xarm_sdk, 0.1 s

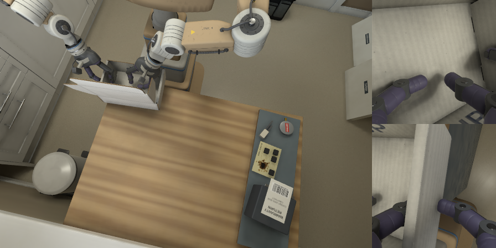R 392 -144 855, 22 38 -90, 16 -92 -36, 15, tips 0 -21 145, 0 10 143. L 374 -29 852, 24 -49 -84, -14 -87 47, 19, tips 0 20 146, 0 -15 144. Base. Camera 703 215 1547, -28 -2 -96, -21 98 5
right.set_servo_cartesian([392.1, -143.8, 854.9, -158.4, -15.1, 4.0])
right.set_gripper_position(101)
right.move_thumb(0.0, -21.4, 145.2)
right.move_index(0.0, 10.2, 143.2)
left.set_servo_cartesian([374.2, -28.5, 851.7, 150.6, -16.1, -0.5])
left.set_gripper_position(126)
left.move_thumb(0.0, 20.1, 146.4)
left.move_index(0.0, -15.2, 143.9)
base.move(0.0, 0.0, 0.0)

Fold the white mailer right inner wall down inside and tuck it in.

right.set_servo_cartesian([393.3, -146.2, 856.1, -152.1, -15.0, 3.9])
right.set_gripper_position(0)
right.move_thumb(0.0, -0.4, 136.2)
right.move_index(0.0, -10.8, 132.5)
left.set_servo_cartesian([373.5, -26.5, 838.8, 150.6, -15.7, -0.6])
left.set_gripper_position(413)
left.move_thumb(0.0, 20.2, 146.4)
left.move_index(0.0, -58.1, 148.9)
